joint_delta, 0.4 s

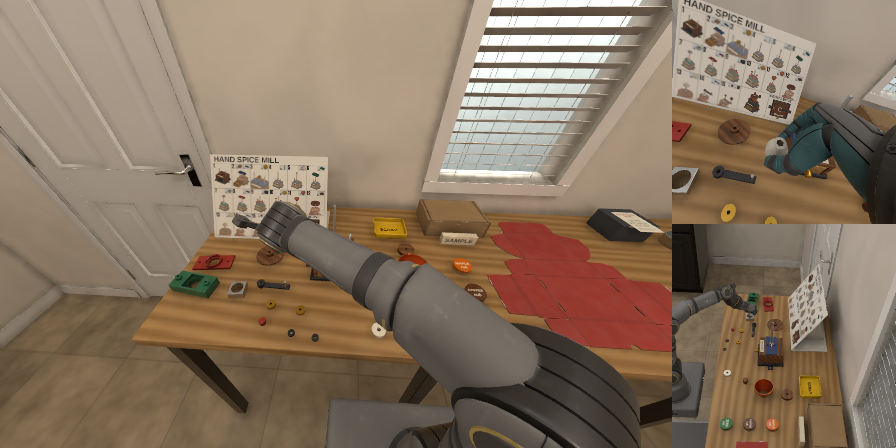R joints -12 -1 37 100 -33 48 91, 411 318 191, 13 42 -90, 95 -31 -1, 16, tips 13 17 104, 13 55 105, 6 37 56. Torso joints 447. Base. Camera 25 165 571, 78 5 -63, 6 -100 0

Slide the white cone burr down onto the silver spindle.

R577511388360725525130485t501509498i501491497m500501498
